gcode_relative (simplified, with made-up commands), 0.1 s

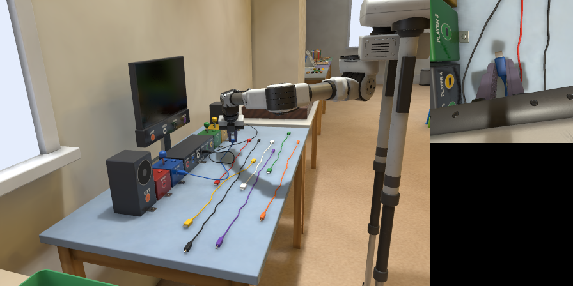R 752 -71 67, 10 -41 -91, -98 -22 0, 16. Base. Camera 301 1341 500, 34 -89 -29, -94 -34 -6

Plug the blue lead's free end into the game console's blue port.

G91 G1 X0.3 Y14.6 Z2.7 A0.4 B-0.2 C4.2 S0.0
